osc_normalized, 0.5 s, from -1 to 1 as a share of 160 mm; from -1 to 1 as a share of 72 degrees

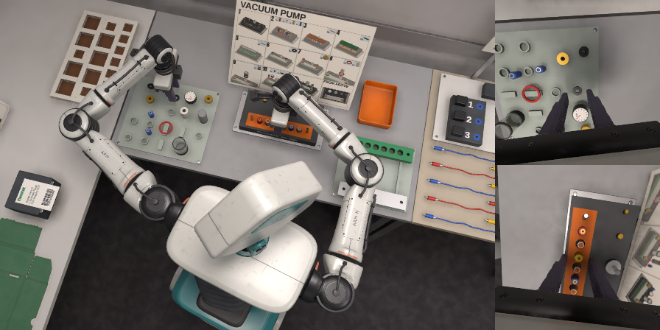R 471 88 902, 0 1 -100, 98 22 0, 45. L 421 450 905, 0 0 -100, 95 31 0, 40. Base. Camera -69 -76 2267, 26 14 -96, 45 -89 -1

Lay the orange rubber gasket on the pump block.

[0.000, 0.000, 0.000, 0.000, 0.000, 0.000, 0.12, 0.000, 0.000, 0.000, 0.000, 0.000, 0.000, 0.37, 0.000, 0.000, 0.000]
